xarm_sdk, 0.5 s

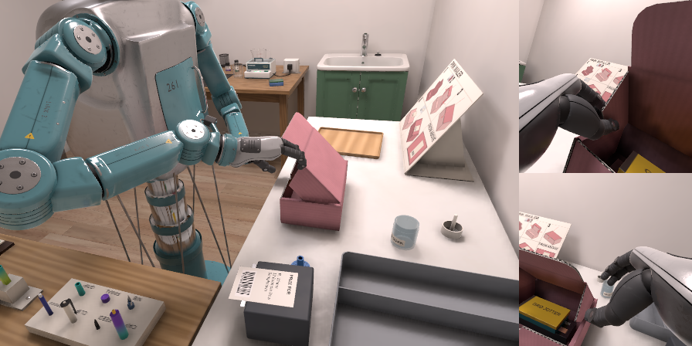R 435 -143 191, 35 55 -76, 92 -4 39, 55, tips 15 12 124, 21 82 125, 4 82 125. L 475 110 95, 91 -31 -29, -41 -83 -38, 0, tips 17 -37 125, 21 -54 126, 5 -48 124. Base. Camera 576 -777 553, -26 82 -50, 96 27 -6
right.set_servo_cartesian([434.5, -143.1, 191.1, 152.6, -31.6, 102.5])
right.set_gripper_position(489)
right.move_thumb(15.2, 11.6, 124.4)
right.move_index(21.0, 82.0, 125.4)
right.move_middle(4.0, 81.8, 125.4)
left.set_servo_cartesian([474.6, 109.8, 95.0, -127.5, -61.1, -74.8])
left.set_gripper_position(0)
left.move_thumb(16.9, -37.1, 124.5)
left.move_index(20.8, -54.5, 126.4)
left.move_middle(4.9, -48.1, 124.2)
base.move(0.0, 0.0, 0.0)

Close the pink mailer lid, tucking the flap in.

right.set_servo_cartesian([446.3, -72.2, 270.4, 155.3, -26.1, 108.2])
right.set_gripper_position(487)
right.move_thumb(15.4, 11.9, 124.3)
right.move_index(21.0, 82.2, 125.4)
right.move_middle(4.1, 81.3, 125.6)
left.set_servo_cartesian([474.8, 109.2, 87.6, -129.2, -60.2, -73.7])
left.move_thumb(12.2, -46.9, 121.2)
left.move_index(20.1, -43.2, 122.2)
left.move_middle(4.8, -46.4, 123.5)
base.move(0.1, 0.1, 0.0)
